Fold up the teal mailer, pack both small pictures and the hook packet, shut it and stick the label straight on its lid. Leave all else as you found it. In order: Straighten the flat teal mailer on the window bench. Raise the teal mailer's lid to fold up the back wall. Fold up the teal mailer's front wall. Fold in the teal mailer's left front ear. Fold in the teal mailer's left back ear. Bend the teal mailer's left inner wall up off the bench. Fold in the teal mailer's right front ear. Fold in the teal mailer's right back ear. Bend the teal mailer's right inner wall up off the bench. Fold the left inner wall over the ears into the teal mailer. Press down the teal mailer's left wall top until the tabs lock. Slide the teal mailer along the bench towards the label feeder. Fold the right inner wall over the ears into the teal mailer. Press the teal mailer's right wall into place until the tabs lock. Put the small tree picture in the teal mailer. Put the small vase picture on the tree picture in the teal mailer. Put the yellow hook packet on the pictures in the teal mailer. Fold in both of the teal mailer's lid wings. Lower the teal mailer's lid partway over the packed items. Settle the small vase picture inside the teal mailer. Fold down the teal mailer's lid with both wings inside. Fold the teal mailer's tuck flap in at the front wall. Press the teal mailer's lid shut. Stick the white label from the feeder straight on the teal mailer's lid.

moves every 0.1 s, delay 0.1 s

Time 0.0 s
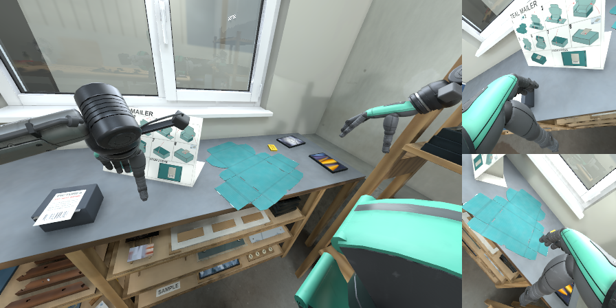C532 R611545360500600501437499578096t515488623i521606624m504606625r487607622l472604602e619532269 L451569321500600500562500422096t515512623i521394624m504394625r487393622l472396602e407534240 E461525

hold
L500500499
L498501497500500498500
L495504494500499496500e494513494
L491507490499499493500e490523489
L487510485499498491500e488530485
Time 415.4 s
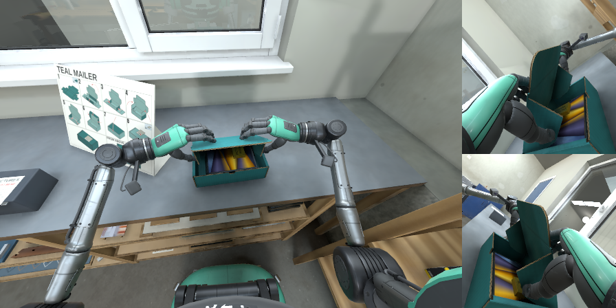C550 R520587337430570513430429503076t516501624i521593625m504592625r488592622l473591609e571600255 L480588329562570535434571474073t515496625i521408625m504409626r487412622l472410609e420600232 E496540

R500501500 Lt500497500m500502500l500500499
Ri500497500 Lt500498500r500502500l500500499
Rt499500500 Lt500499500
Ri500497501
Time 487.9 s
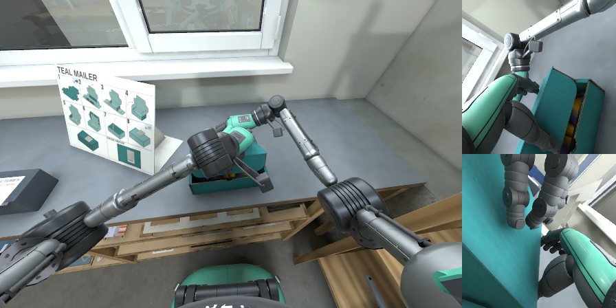C550 R500606356465594500407465488080t515499625i521594625m504594625r488595622l472594607e565581285 L508589324494595530444521420096t517514622i521396625m504394625r487393622l472395602e422584270 E496540

Lt497496501
L500500501500500500500t497495501
L500500500t497495501
hold
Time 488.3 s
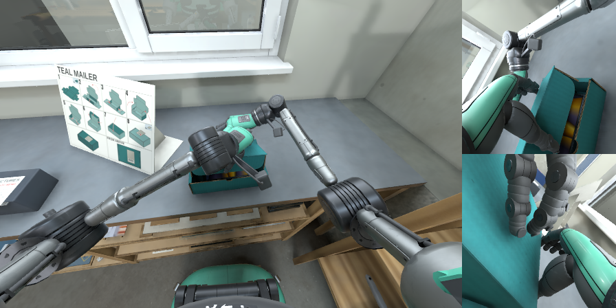C550 R500606356465594500407465488080t515499625i521594625m504594625r488595622l472594607e565581285 L508590326493595529443520420096t515514622i521396625m504394625r487393622l472395602e422584270 E496540

Rt501501499 Lt498495501
Lt498495501
Lt498494501
Lt498494501
Ri501501500 Lt498494501
Lt498497500
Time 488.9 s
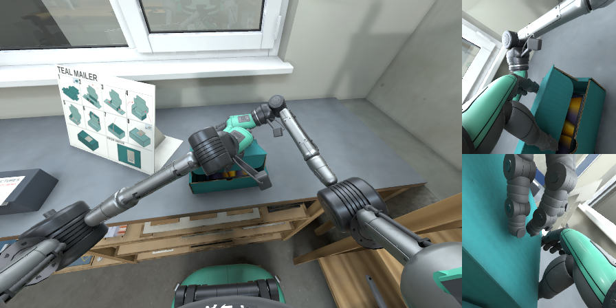C550 R500606356465594500407465488079t515500624i521594625m504594625r488595622l472594607e565581285 L507590325493595529443520420096t514510623i521396625m504394625r487393622l472395602e422584270 E496540

Lt499498500
Rt501499500
hold
Lt500497501
hold
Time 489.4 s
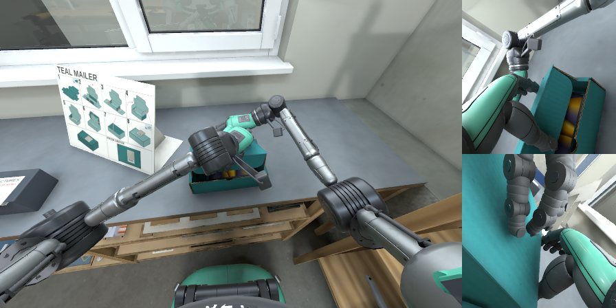C550 R500606356465594500407465488079t515500624i521594625m504594625r488595622l472594607e565581285 L507590325494595529443521420096t514510623i521396625m504394625r487393622l472395602e422584270 E496540

Rt501499500
Rt501499501
Lt500497500
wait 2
Lt500497501
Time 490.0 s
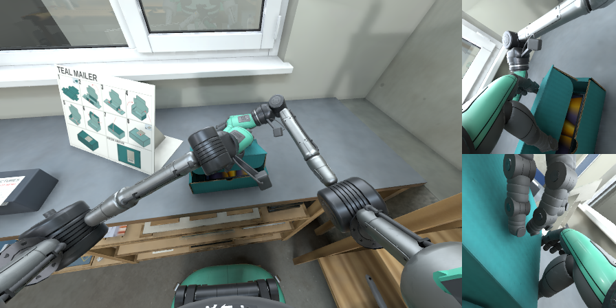C550 R500606356465594500407465488081t515498625i521595625m504594625r488595622l472594607e565581285 L507590325494595529443521420096t515510622i521396625m504394625r487393622l472395602e422584270 E496540

Rt501501500
hold
Rt502502500i500500501 Lt499496501
hold
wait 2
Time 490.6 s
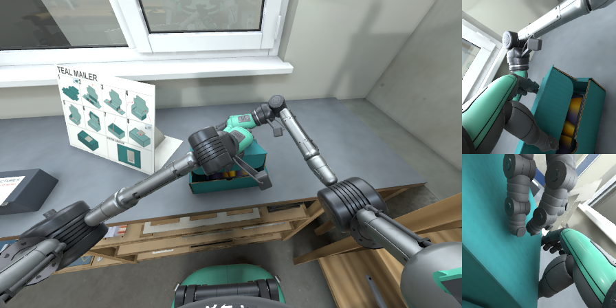C550 R500606356465594500407465488079t515500624i521594625m504594625r488595622l472594607e565581285 L508590325494595529443521420096t516510623i521396625m504394625r487393622l472395602e422584270 E496540

Ri500498500
Rt501500500
Ri501498499 Lt498497501
hold
hold
Lt498497500
hold
Rt501500500i500501500
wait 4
Ri501501501
hold
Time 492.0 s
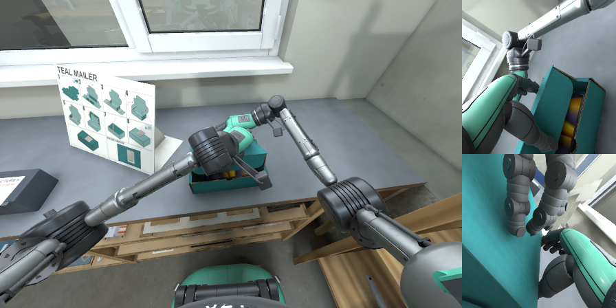C550 R500606356465594500407465488080t515500624i521595626m504594625r488595622l472594607e565581285 L508590325494595529443521420096t515510622i521396625m504394625r487393622l472395602e422584270 E496540

hold
Rt501499500
hold
Ri500499500
Rt501500500
Ri500499499 L500503500502501499500
L499505499503501498500
L499507499503501498500
L499507499503501498500
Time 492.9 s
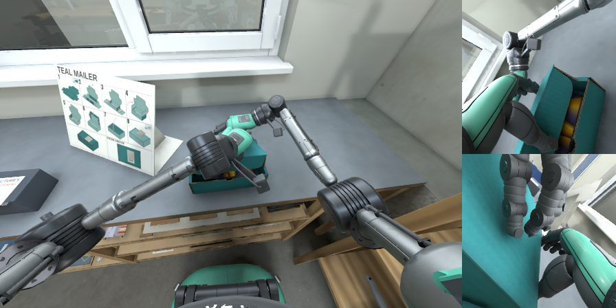C550 R500606356465594500407465488080t515499624i521594625m504594625r488595622l472594607e565581285 L507591325495595532443523421096t515510622i521396625m504394625r487393622l472395602e421584269 E496540

L500508498503501498500
Ri501500500 L500507498
L500506499499500501500
L501505501496500503500t499498500
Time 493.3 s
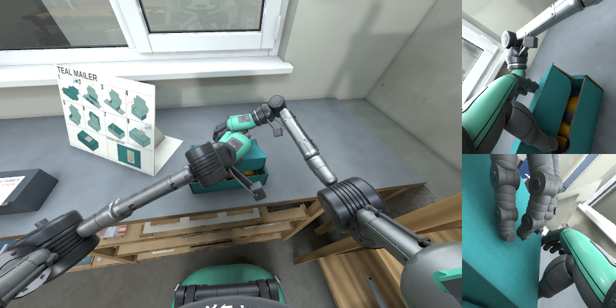C550 R500606356465594500407465488080t515499624i521594625m504594625r488595622l472594607e565581285 L507593325497594534443527422096t515510622i521396625m504394625r487393622l472395602e419586266 E496540

L501504501i500498499
hold
Ri500501501
Rt501501500
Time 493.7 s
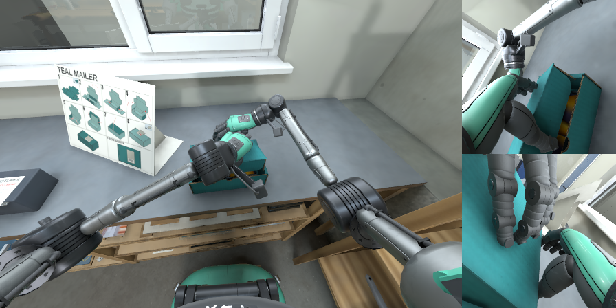C550 R500606356465594500407465488080t515499624i521594625m504594625r488595622l472594607e565581285 L508594325495595532443524421096t516509622i520394624m504394625r487393622l472395602e420585267 E496540

Lt498498501
Li501500500
hold
Ri501499500
Li502499500
Rt501499500
hold
Ri500499499
Lt497498500i501501500
Lt497497500
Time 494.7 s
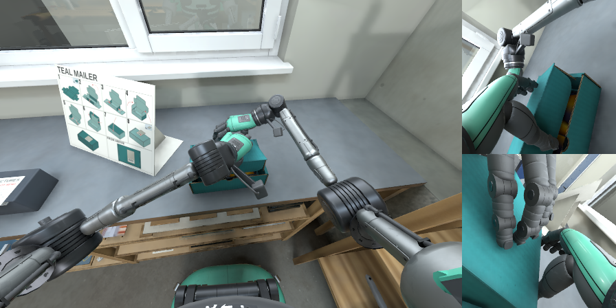C550 R500606356465594500407465488080t515499624i521594625m504594625r488595622l472594607e565581285 L508595325495595531443523421096t516510623i521393624m504394625r487393622l472395602e420585267 E496540

Li501502500
Lt497498500
hold
Ri501501501
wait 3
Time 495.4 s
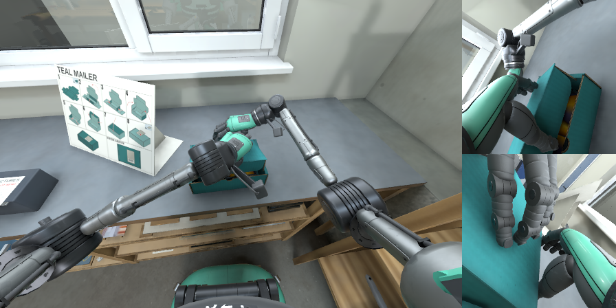C550 R500606356465594500407465488080t515499624i521594625m504594625r488595622l472594607e565581285 L508594325495595532443524421096t516510622i521394624m504394625r487393622l472395602e420585267 E496540

Li502500500
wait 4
Li501500499
Li501499499
Lt497498500
Ri500499499
Li501498499
hold
Li501497498
Lt496498500
Li502497498
Li502497498
Ri500501501
Li502496498
hold
hold
Lt497498500
hold
hold
hold
Ri501499500 L502501500i501496498
L503502499
L503503498
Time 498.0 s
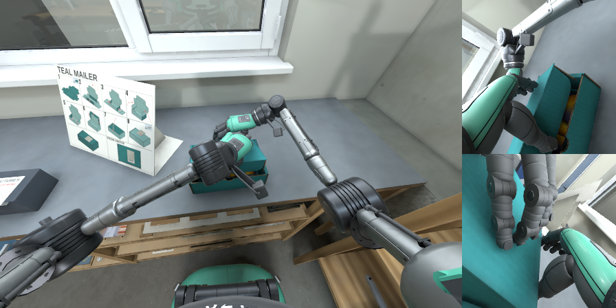C550 R500606356465594500407465488080t515499624i521594626m504594625r488595622l472594607e565581285 L508595325495595531443523421096t515509622i521392623m504394625r487393622l472395602e420586267 E496540

L503504498i502497498
L503504497498500502500
L503504497496501503500t499498501
Li503498499
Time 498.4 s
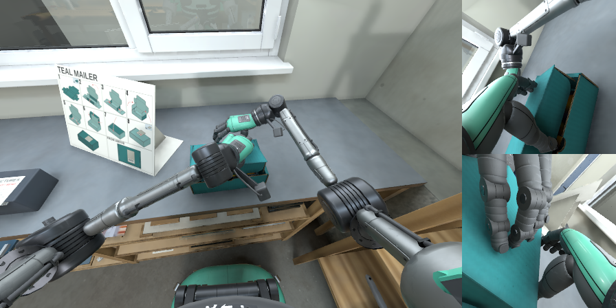C550 R500606356465594500407465488080t515499624i521594626m504594625r488595622l472594607e565581285 L509596324494595531443522421096t514509622i520391623m504394625r487393622l472395602e421586267 E496540

Lt500498501
Li504499499
hold
Li505499499
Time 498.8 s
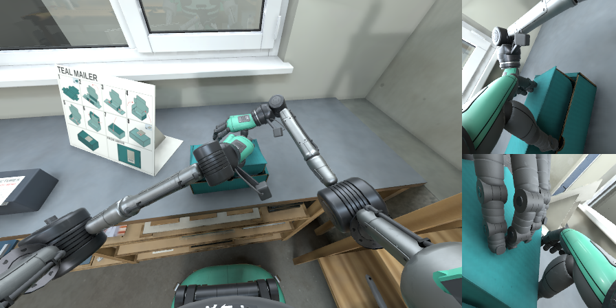C550 R500606356465594500407465488080t515499624i521594626m504594625r488595622l472594607e565581285 L509596324493595529443520421096t516510623i520391623m504394625r487393622l472395602e422586267 E496540

Ri500501499
Lt498497500i505499499
Li505499499
Li505500499
Rt501501501i500500501 Lt497498500
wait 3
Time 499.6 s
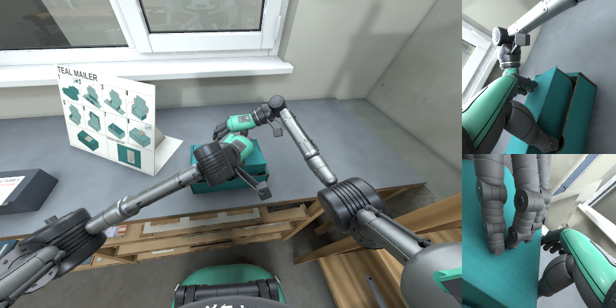C550 R500606356465594500407465488080t515499625i521595626m504594625r488595622l472594607e565581285 L509596324493595529443520420096t516510622i521391623m504394625r487393622l472395602e422586267 E496540

Ri500499500 Lt496498500i504500500
hold
Rt500500499 Li504501500
Ri500499500 Li504501500
Li504501500
Lt496497500
hold
Rt500499500 Lt495498500i504501500
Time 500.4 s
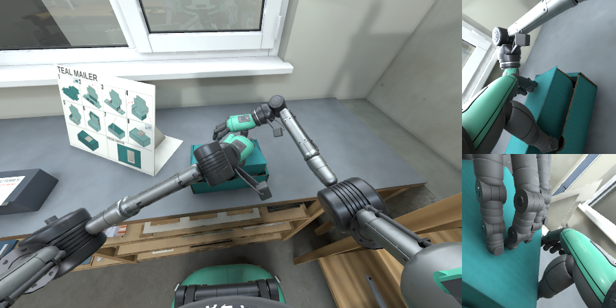C550 R500606356465594500407465488079t515500624i521594625m504594625r488595622l472594607e565581285 L509596324493595529443521420096t516510622i521391623m504394625r487393622l472395602e422586267 E496540

hold
hold
Li504501500
Li504501500
hold
hold
hold
Ri499501499
hold
Ri500501500
hold
hold
Lt497498500
Ri500499500
Rt500501500
hold
hold
Li503502500
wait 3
Rt500499500
Ri501500500
L502502498498499501500
L503501497497496500500
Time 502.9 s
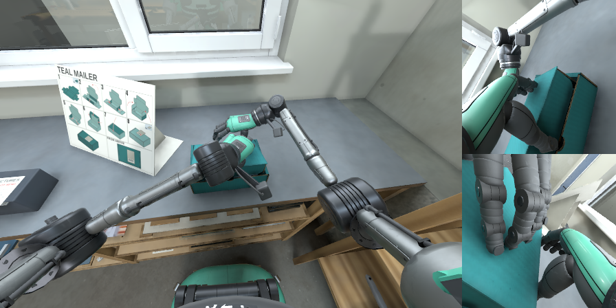C550 R500606356465594500407465488080t515499624i521594625m504594625r488595622l472594607e565581284 L509596324494595529443521420096t515510622i521392623m504394625r487393622l472395602e422586267 E496540

L505500497496494500500i503501500
L505500497496493500500
L505499497496493500500
L504499497496493500500t499498500
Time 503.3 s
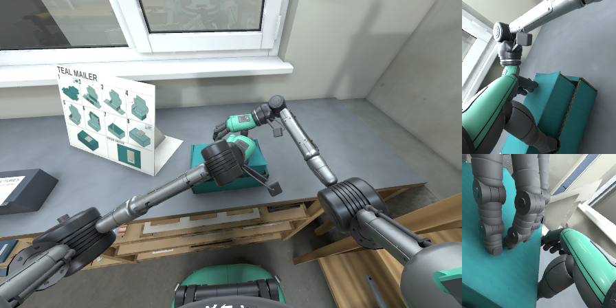C550 R500606356465594500407465488080t515499624i521594625m504594625r488595622l472594607e565581284 L510596323492597525451518414096t513510622i522393624m504394625r487393622l472395602e426587268 E496540

L501495495495495497500t500498500i502499499
Ri500500501 L495488493494497492500
L489484490494499489500t502503501
Ri500499500 L487484489494499490500t502504501i499497499
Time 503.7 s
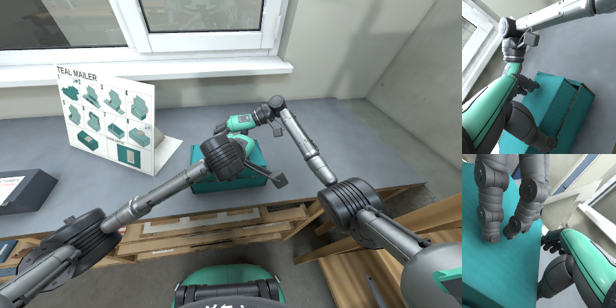C550 R500606356465594500407465488081t515499624i521595626m504594625r488595622l472594607e565581284 L509592320498598518458515410096t513508622i524396625m504394625r487393622l472395602e428588268 E496540

L487487487495498494500i498498499
L488491484497498498500t501501500e490500496
L488494482498498500500
L487495482498498501500i499500500
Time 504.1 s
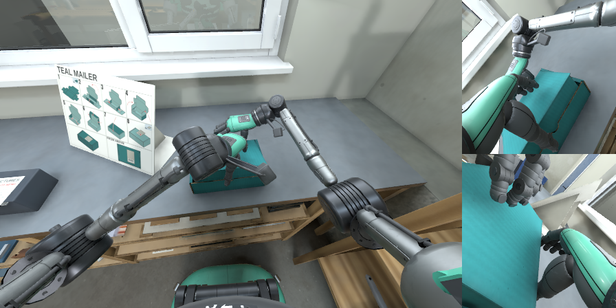C550 R500606356465594500407465488080t515499624i521594625m504594625r488595622l472594607e565581284 L504588314505599512461513409096t515512623i522394624m504394625r487393622l472395602e424589265 E496540

L490498485
Ri499500500 L496504491
L500509495
L501511496
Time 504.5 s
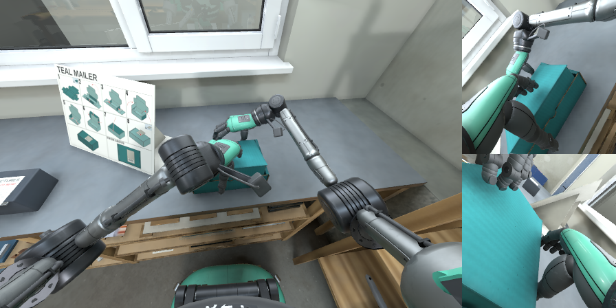C550 R500606356465594500407465488080t515499624i521594625m504594625r488595622l472594607e565581284 L501588309504599511463512408096t515512623i521394624m504394625r487393622l472395602e421589262 E496540

L500511496
Ri501500500 L500511496
L500511497
L501512497
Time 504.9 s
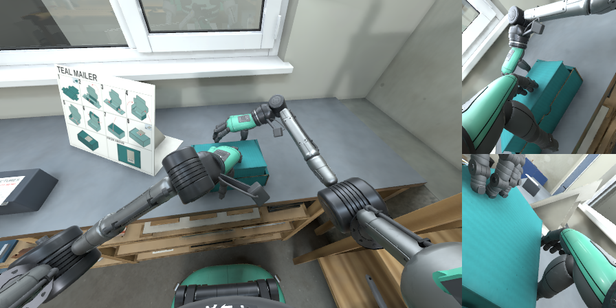C550 R500606356465594500407465488080t515499624i521594625m504594625r488595622l472594607e565581284 L501592308504599511463512408096t515512623i521394624m504393625r487393622l472395602e419590259 E496540

L501512498
L500511498
L500509498
hold
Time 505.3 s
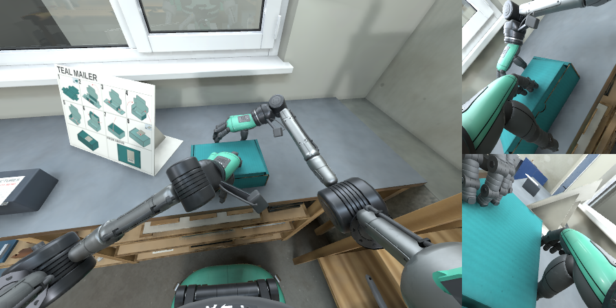C550 R500606356465594500407465488080t515499624i521594625m504594625r488595622l472594607e565581284 L502597307504599511463512408096t515512623i521394624m504393625r487393622l472395602e418591257 E496540

hold
Lm500502501
hold
Ri500501500
Lm500503501
hold
hold
hold
Ri500499500
Lm500503500
hold
hold
Lm500504501
hold
hold
hold
Lm501504501
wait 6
Lm500504500
hold
hold
Lm500504501
hold
hold
hold
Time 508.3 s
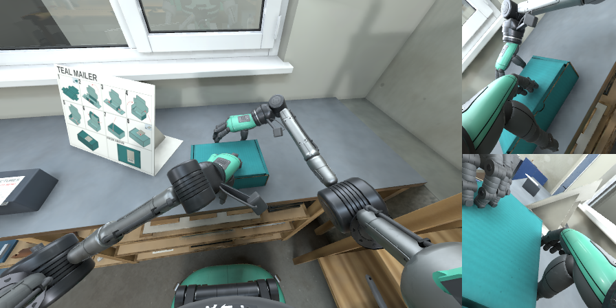C550 R500606356465594500407465488080t515499624i521594625m504594625r488595622l472594607e565581284 L502597307504599511463512408096t515512623i521394624m504394625r487393622l472395602e418592256 E496540

hold
Lm500503501
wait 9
Lm501502500
hold
hold
hold
Lm500502501
hold
hold
hold
L500503500
L500505500
L500506499499501500500
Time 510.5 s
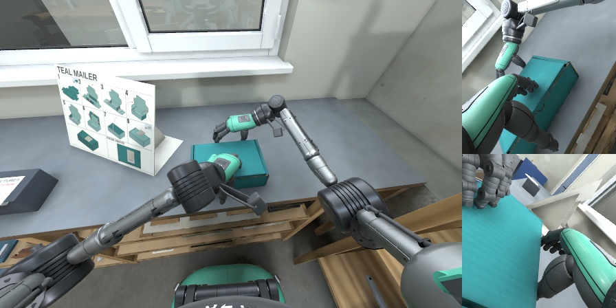C550 R500606356465594500407465488080t515499624i521594625m504594625r488595622l472594607e565581284 L502598307504599511463512408096t515512623i521394624m504394626r487393622l472395602e418592256 E496540

L500506499
hold
hold
Lm500502500
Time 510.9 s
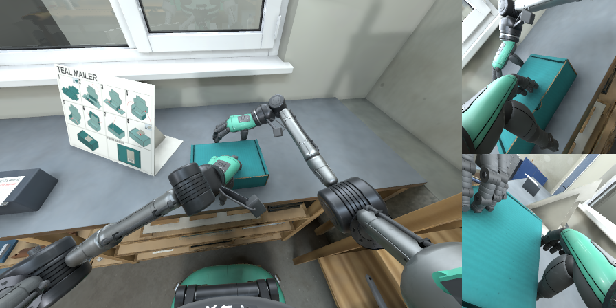C550 R500606356465594500407465488080t515499624i521594625m504594625r488595622l472594607e565581284 L502600306505599510462511408096t515512623i521394624m504394625r487393622l472395602e417592255 E496540

hold
hold
hold
Lm501501500
hold
hold
hold
hold
hold
Lm500501501
hold
hold
hold
hold
hold
hold
hold
hold
hold
Lm501501500
hold
hold
hold
hold
Lm500501500
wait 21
Lm500500501
hold
hold
hold
hold
hold
Lm500500499
hold
hold
hold
hold
hold
hold
hold
hold
Lm500501501
R500497500t500499500i500502500m500502500r500501500l500503499 L499499501t500493501i500506501m500504500r500502500l500502501
R500479500t500493500i500507500m500508500r500507500l500507497 L490487504500504500500t500488501i500512501m500509500r500508500l500506503
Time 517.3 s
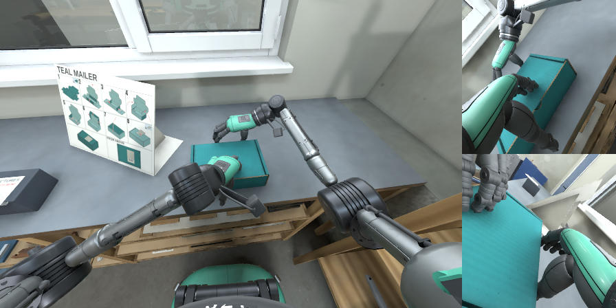C550 R500606356465594500407465488080t515499624i521594625m504594625r488595622l472594607e565581284 L502600306505599510462511408096t515512623i521394624m504394625r487394622l472395602e417592255 E496540

R500458499500501500500t500489499i500509500m500512500r500508500l500508496 L478474508501508500500t500485501i500515501m500512500r500512500l500508504
R501455492499507498500r500508500l500507496 L463474512501513499500t500487500i500513500m500513500r500511500
R502467483498514497500i500505499r500506500 L451484515501517499500t500487500i500513500m500513500r500511500l500504502
R503482477498518497500 L445491517501519498500t500486500i500512500m500512500r500512500l501507503
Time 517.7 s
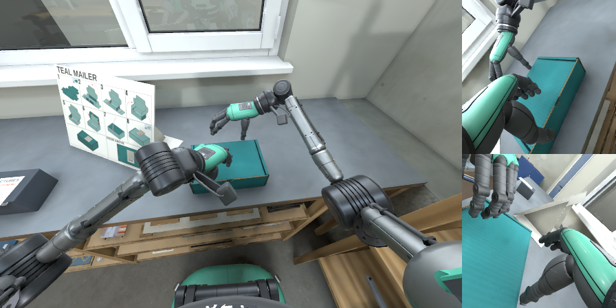C550 R500592354467594502406467494096t515488623i521604625m504605625r488604622l473602603e567580285 L491592310506599510450512414069t515495624i521412625m504408625r487406622l472403606e409587255 E496540

R503490476498519497500 L445491518502520498500t500492500i500512500m500512500r500512500l501512503
R503495476497519496500 L446492518502519498500t500495500i500505500m500511500r500512500l500516502
R503496477497519496500 L446492519501519498500t500497500i500504500m500505500r500505500l500513500
R503497477497520497500 L446492519501519498500m500504500r500505500l500503500
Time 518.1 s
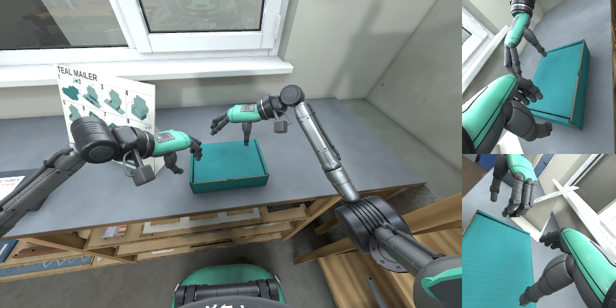C550 R502588344473596507406472521096t515488623i521606624m504606625r488607622l473602604e575586276 L469589318511599511429516431045t515484624i521424625m504423625r487421622l473419609e388573244 E496540

R503497476497520497500 L448491518502519498500t500497500l500502500
R503497476497519496500 L466494511501513499500t500496500i500503500m500502500
R503497477497519496500 L486497504t499500500i501500500l500501500
R503497477497519496500 Lt499500500i500499500l500501500
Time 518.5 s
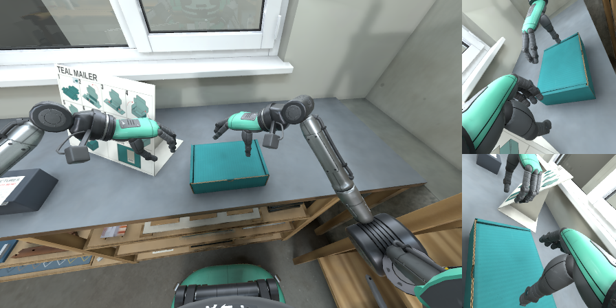C550 R503587335480597511415478547096t515488623i521606624m504606625r488607622l473602604e580591268 L452586324516598509416518448039t515480624i521427625m504426625r487424622l473422609e382565239 E496540

R503497477497518496500 Lt500501500
R501498485498512497500
R500499494499505499500
hold
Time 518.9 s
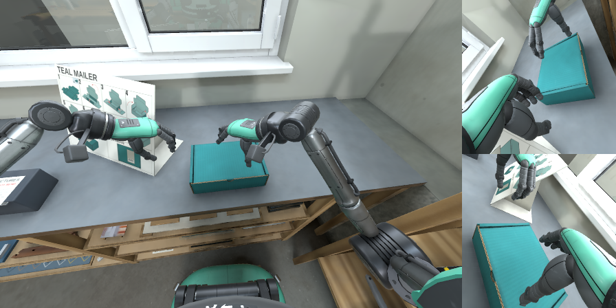C550 R504586328487598512426482565096t515488623i521606624m504606625r488607622l473602604e581593264 L452586324515598509416518448040t515481624i521425625m504426625r487425622l473423609e382565240 E496540

R500500500500500500500
R500500500
hold
hold
B497502500
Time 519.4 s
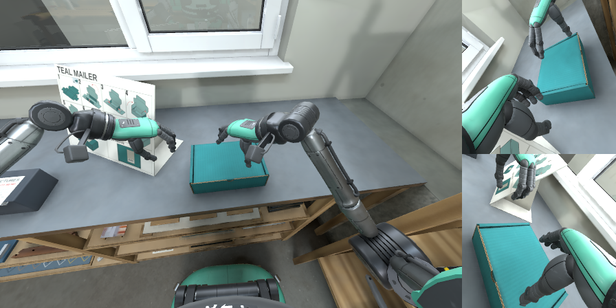C550 R504586327487598512426482565096t515488623i521606624m504606625r488607622l473602604e581593263 L452586324515598509416518448040t515481624i521425625m504426625r487425622l473423609e382565240 E496540

B492507501
B485513502
L498499497 B478518504
B472522505
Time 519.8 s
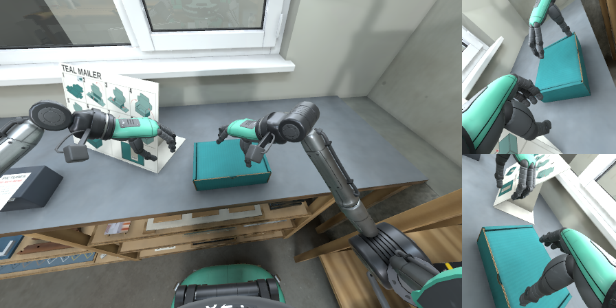C550 R504587327486598511426482565096t515488623i521606624m504606625r488607622l473602604e581593264 L452586323515599509416517448040t515481624i521425625m504426625r487425622l473423609e382564240 E496541

B467527505
B462530505
B459533506
B456535507
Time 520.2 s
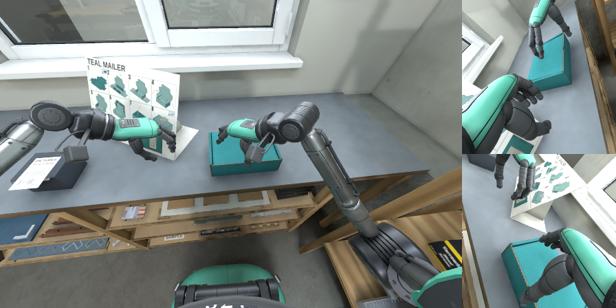C550 R504587327487598511426482565096t515488623i521606624m504606625r488607622l473602604e582593265 L452587323515598509416517448040t515481624i521425625m504426625r487425622l473423609e383564242 E496540

B455537507
B454537507
B455537507
B456535506
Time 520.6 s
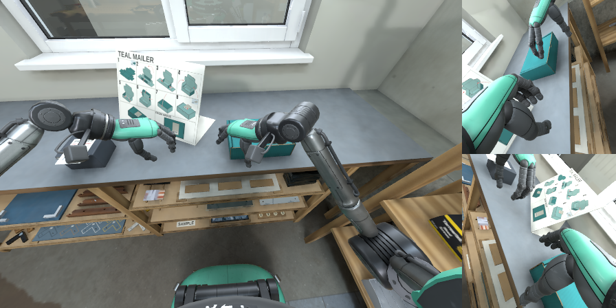C550 R504586327487598512426482565096t515488623i521606624m504606625r488607622l473602604e583593266 L452586324515598509416518448040t515481624i521425625m504426625r487425622l473423609e384565242 E496540

B459533506
B462530506
B467527505
B472523504
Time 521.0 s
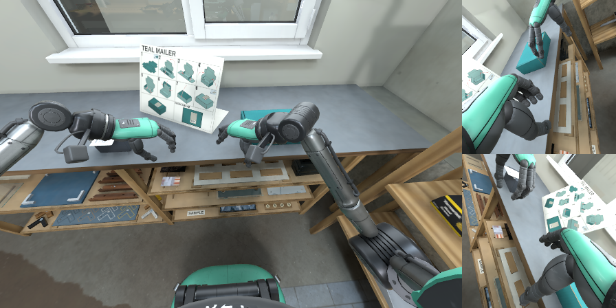C550 R504586328487598512426482565096t515488623i521606624m504606625r488607622l473602604e582593265 L452586324515598509416518448040t515481624i521425625m504426625r487425622l473423609e383565242 E496540

B478518503
L501500502500500500500 B484513503
B491507501
hold
